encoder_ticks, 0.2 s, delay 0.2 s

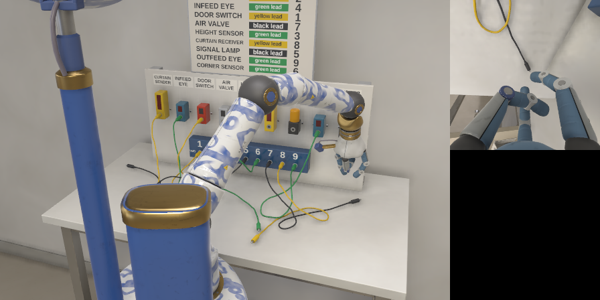R joints 41 41 -17 72 20 56 -31, 463 -463 124, 21 -12 -97, 83 -51 24, 29, tips 0 28 102, 17 9 147, -17 9 147. Torso joints 510. Base. Camera -794 -107 781, 91 2 -41, 1 -100 -2
2517,2511,1857,2872,2276,2691,1696,29,0,28,102,17,9,147,-17,9,147,510,0,0,2048

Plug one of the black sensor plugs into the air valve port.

2531,2703,1853,2643,2287,2726,1781,28,0,28,103,17,9,147,-17,9,146,510,0,0,2048
